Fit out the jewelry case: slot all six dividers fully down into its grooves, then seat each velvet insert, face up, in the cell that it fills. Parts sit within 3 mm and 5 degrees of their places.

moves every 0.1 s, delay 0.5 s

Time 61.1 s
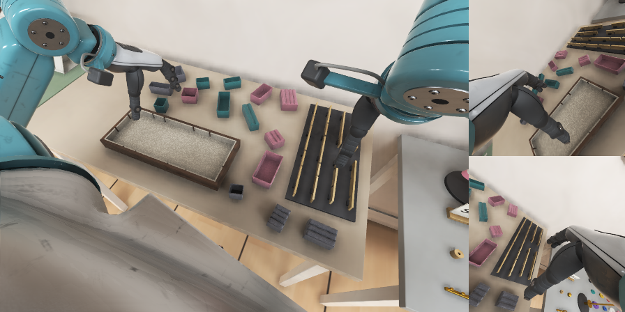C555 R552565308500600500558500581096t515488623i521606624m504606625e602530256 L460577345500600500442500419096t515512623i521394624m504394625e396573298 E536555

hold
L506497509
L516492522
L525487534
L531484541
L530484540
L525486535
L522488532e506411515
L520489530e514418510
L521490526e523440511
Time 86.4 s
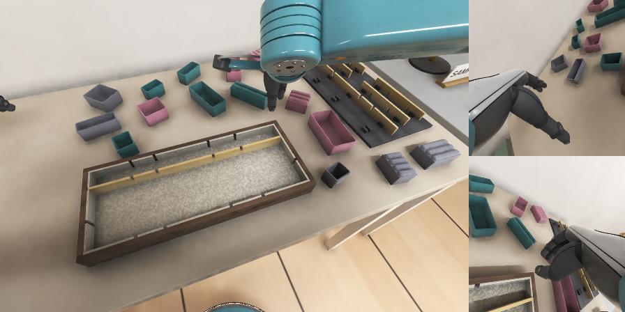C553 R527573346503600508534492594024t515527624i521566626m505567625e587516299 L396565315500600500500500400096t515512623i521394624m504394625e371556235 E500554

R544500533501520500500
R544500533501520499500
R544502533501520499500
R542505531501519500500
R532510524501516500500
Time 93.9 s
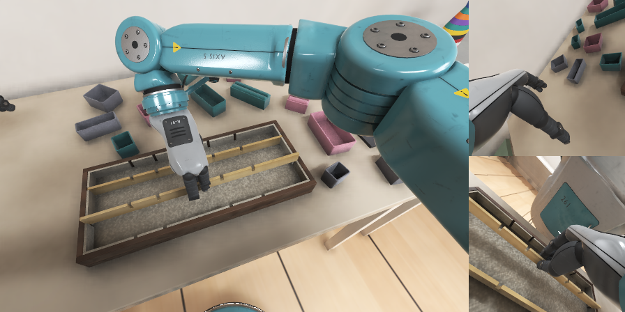C553 R487582298503600492530492405000t516537624i522552626m504553625e540531301 L396565315500600500500500400096t515512623i521394624m504394625e371555235 E500554

hold
hold
R500505500
R501509499
R501511499501500500500
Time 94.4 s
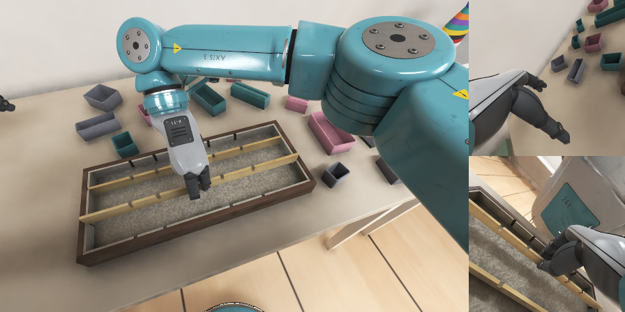C553 R488583298503600492531492405000t516537624i522552626m504553625e540531301 L396565315500600500500500400096t515512623i521394624m504394625e371555235 E500554

R501510500
hold
hold
hold
R501502500t502510497i498493497m500497498
R500502501t501500500i500499500m500499500
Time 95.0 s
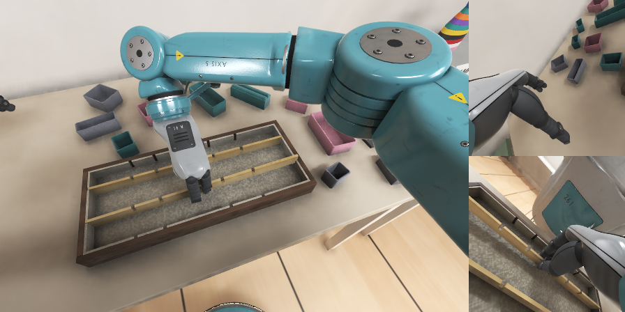C553 R488586298503600493531492405000t516537624i522551625m504552625e540533301 L396565315500600500500500400096t515512623i521394624m504394625e371555235 E500554

Rt500499500i500501500m500501500
R500501502t500499500i501502500m500502500
R500495502t500498500m500502500
R500487501t500497500i500502500m500503500
R501478501500498500500t500492500i501514501m500510500
R504473503500495500500t500492500i499515499m500511500
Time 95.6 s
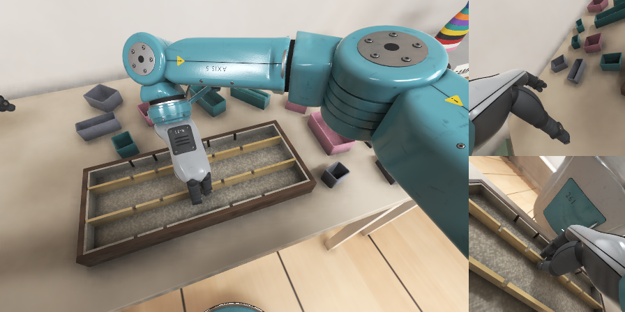C553 R488587298503600493531493405002t516536624i522552626m504553625e540534301 L396565315500600500500500400096t515512623i521394624m504394625e371555235 E500554

R517472510500489500500t500495500i499509499
R532476518499484500500e514479502
R542486524499482500500i499499500e520474502
R545495526500482500500e522471500
R547499527500481500500e522473499
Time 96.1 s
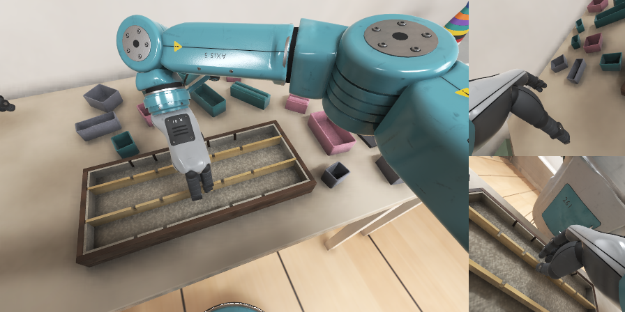C553 R488581299503600493533493406016t516530624i523562626m504561625e540531301 L396565315500600500500500400096t515512623i521394624m504394625e371555235 E500554

R548499527500481499500e522477498
R548500527500481499500e523484499
R547500527500481500500e526488499
R547500527500482500500e525486497
R547500527501482499500e522485496
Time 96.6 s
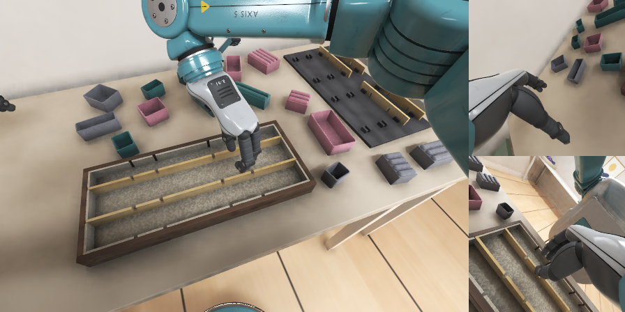C553 R504573309504600494556492417025t516527624i521567625m504567625e548519302 L396565315500600500500500400096t515512623i521394624m504394625e371556235 E500554

R547500527501481499500e525487495
R547500527500481500500
R547500527500481500500
R547499527501481500500
R547500527501481499500
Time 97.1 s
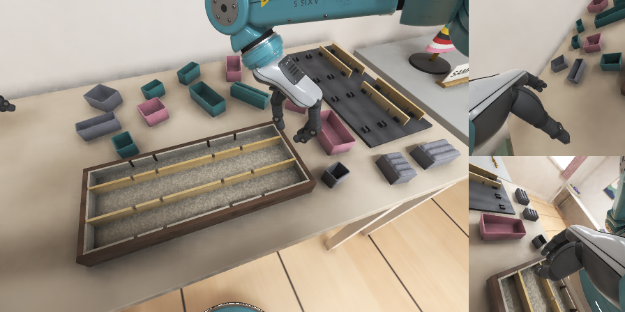C553 R530573323506600495580492441025t516527624i521566625m504567625e561510301 L396565315500600500500500400096t515512623i521394624m504394625e371556235 E500554

R547500527500482499500
R546500528500482500500
R547500528501481500500
R547500527501481500500
R547501527501481500500
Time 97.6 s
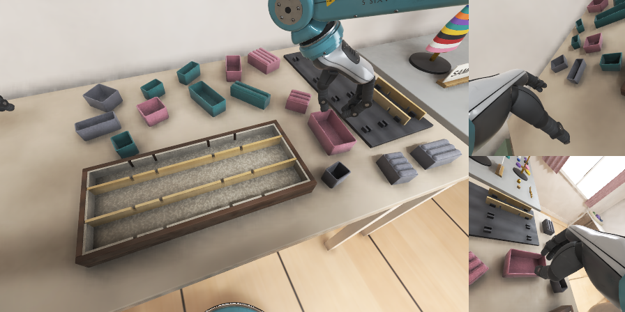C553 R558572339507600498597492475025t516527624i521566625m504567625e576506298 L396564315500600500500500400096t515512623i521394624m504394625e371555235 E500554

R547503528501481500500e530510490
R545505526501482500500e529518490
R534512520501485500500e523518493
R521517513501489500500
R509512507501493500500
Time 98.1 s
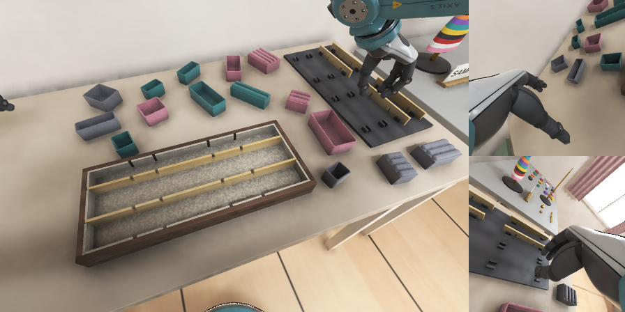C553 R583572353508600500599492509025t516527624i521566625m504567625e591506294 L396564315500600500500500400096t515512623i521394624m504394625e371555235 E500554

R503505502
R500501500501500500500
hold
hold
R499514500t500503500i500497500m500497500
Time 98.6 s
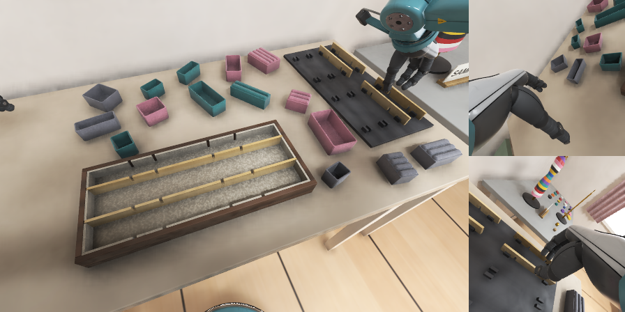C553 R600577363508600502593492535025t516527624i521566625m504567625e604513289 L396564314500600500500500400096t515512623i521394624m504394625e371555235 E500554

R499526501t500505500i500495500m500495500e500517505
R499526501t500505500i500495500m500495500e501518504
R500517500t499505500i500495500m500495500e502512501
R500509500t499504500i500495500m500495500e501507501
Rt500504500i500495500m500495500
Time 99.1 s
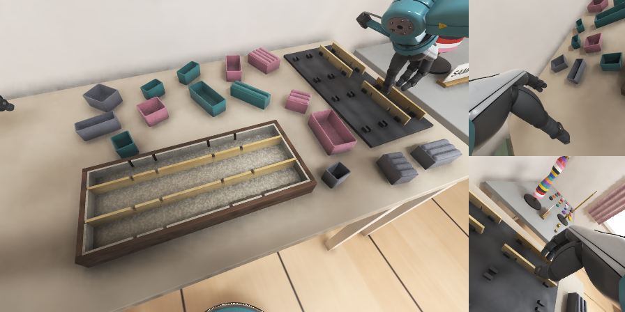C553 R601578364508600503593492535025t516527624i521566625m504567625e605514289 L396564315500600500500500400096t515512623i521394624m504394625e371555235 E500554

Rt500505500i500495500m500495500
Rt500505500i500494500m500495500
Rt500505500i500494500m500495500
Rt500503499i500497499m500499499
Rt501511496i499493497m500497498
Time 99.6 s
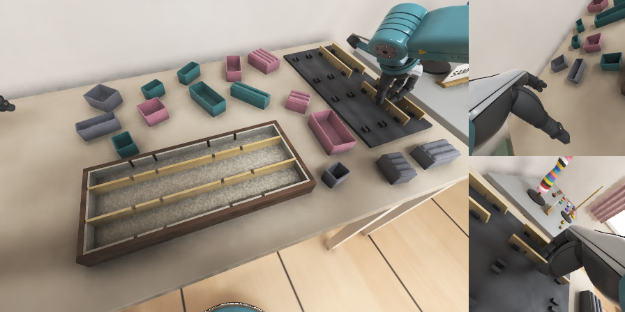C553 R600588364508600503593492535010t515534624i521558626m504559625e605521291 L396565315500600500500500400096t515512623i521394624m504394625e371555235 E500554

R500499500t502518493i499490495m501495497
R500492500t502520492i499488494m501494497
R500483500t502520492i499487494m501493497
R500475499
R498470498
